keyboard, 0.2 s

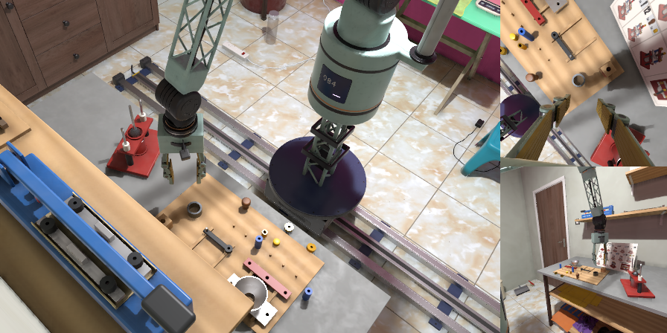R -121 1117 780, 0 100 2, -100 0 -8, 70. Camera 1262, 6 80 59, 100 -7 0

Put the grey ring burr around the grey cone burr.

> d19 f28 s29 q3
